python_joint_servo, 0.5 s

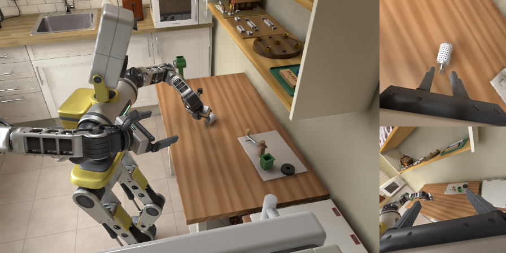R joints 37 139 -22 125 25 51 -66, 323 -225 1292, 50 81 -30, 80 -56 -20, 110. L joints 30 67 -46 131 -141 109 121, 350 369 890, 19 49 -85, 95 -32 3, 38. Torso joints 411. Base. Camera 566 -908 1854, -18 77 -62, 98 21 -2
right.servo_j([0.651, 2.428, -0.375, 2.178, 0.428, 0.898, -1.157])
right.gripper.move(0.110)
left.servo_j([0.531, 1.177, -0.802, 2.281, -2.461, 1.902, 2.111])
left.gripper.move(0.038)
torso.move(0.411)
base.move(0.000, 0.000, 0.000)

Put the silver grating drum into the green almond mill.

left.servo_j([0.511, 1.160, -0.844, 2.236, -2.517, 1.869, 2.071])
